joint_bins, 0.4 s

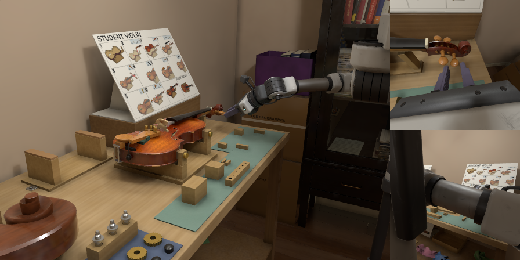R joints 101 82 -100 133 -153 57 -130, 704 -248 72, 79 -25 -55, -14 -96 24, 26. Torso joints 627. Base. Camera 362 1058 464, 33 -89 -33, -94 -35 0

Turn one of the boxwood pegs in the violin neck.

123 125 125 119 123 125 127 61 128 128 128 128
